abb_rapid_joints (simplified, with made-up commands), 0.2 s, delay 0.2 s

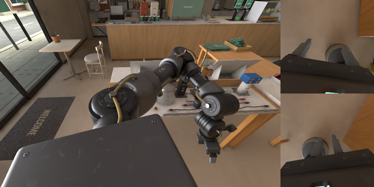R joints 84 42 -97 130 -74 -28 -30, 452 -214 195, 32 15 -94, 43 -90 0, 27. L joints 88 40 -103 132 -71 -29 -27, 444 209 195, 32 -15 -94, -42 -91 0, 91. Torso joints 842. Base. Head 73 42. Camera 69 80 745, 22 71 -67, 96 -29 0
T_ROB_R: MoveAbsJ [83.8,41.6,-96.8,130.2,-74.5,-28.4,-30.3], v10, fine, tool0;
T_ROB_R: g_MoveTo 27.2;
T_ROB_L: MoveAbsJ [87.6,40.3,-103.0,132.1,-70.8,-29.4,-27.3], v10, fine, tool0;
T_ROB_L: g_MoveTo 91.4;
Set_torso [842.2];
Set_base [0.0,0.0,0.0];
Set_head [73.1,41.9];

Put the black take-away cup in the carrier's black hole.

T_ROB_R: MoveAbsJ [83.8,41.5,-96.9,130.2,-74.6,-28.4,-30.2], v300, fine, tool0;
T_ROB_L: MoveAbsJ [87.5,40.4,-102.9,132.1,-70.7,-29.4,-27.5], v200, fine, tool0;
Set_base [59.5,1.2,2.5];
Set_head [73.0,41.9];
